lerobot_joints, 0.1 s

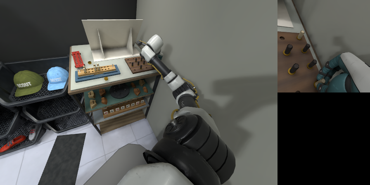R joints 27 60 96 23 -100 66, 454 -625 54, 2 -5 -100, 31 -95 5, 3, tips 15 38 124, 24 56 125, 6 56 125, -9 40 63, -21 39 57. Torso joints 244. Base. Head -46 45. Camera 108 -64 456, 40 -51 -76, -71 -70 9
{"j1.pos": 27.2, "j2.pos": 60.3, "j3.pos": 95.9, "j4.pos": 22.7, "j5.pos": -99.5, "j6.pos": 66.0, "grip.pos": 4, "thumb_x.pos": 15.3, "thumb_y.pos": 37.6, "thumb_z.pos": 123.8, "index_x.pos": 24.3, "index_y.pos": 56.2, "index_z.pos": 125.4, "middle_x.pos": 6.0, "middle_y.pos": 55.8, "middle_z.pos": 124.7, "ring_x.pos": -9.4, "ring_y.pos": 40.1, "ring_z.pos": 62.9, "little_x.pos": -20.8, "little_y.pos": 39.0, "little_z.pos": 56.8, "t1.pos": 243.9, "forward.pos": 0.0, "left.pos": 0.0, "turn_left.pos": 0.0, "pan.pos": -45.8, "tilt.pos": 44.6}

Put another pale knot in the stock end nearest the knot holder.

{"j1.pos": 27.9, "j2.pos": 60.3, "j3.pos": 95.9, "j4.pos": 22.7, "j5.pos": -100.0, "j6.pos": 65.6, "grip.pos": 0, "thumb_x.pos": 16.2, "thumb_y.pos": 45.0, "thumb_z.pos": 121.5, "index_x.pos": 23.3, "index_y.pos": 53.0, "index_z.pos": 124.2, "middle_x.pos": 5.8, "middle_y.pos": 53.5, "middle_z.pos": 123.7, "ring_x.pos": -9.4, "ring_y.pos": 40.1, "ring_z.pos": 60.3, "little_x.pos": -20.8, "little_y.pos": 39.0, "little_z.pos": 54.9, "t1.pos": 243.9, "forward.pos": 0.2, "left.pos": 0.0, "turn_left.pos": 0.0, "pan.pos": -45.8, "tilt.pos": 44.7}
